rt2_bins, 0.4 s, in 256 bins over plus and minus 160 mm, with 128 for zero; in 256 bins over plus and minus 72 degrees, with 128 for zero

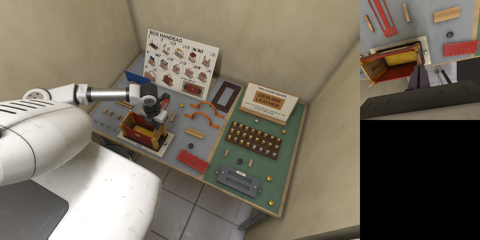R 538 51 168, 0 0 -100, 0 -100 0, 3. Base. Camera 142 -304 1007, 47 27 -84, 44 -89 -4

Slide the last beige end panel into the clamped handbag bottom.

0 128 128 99 128 128 128 255 128 128 128
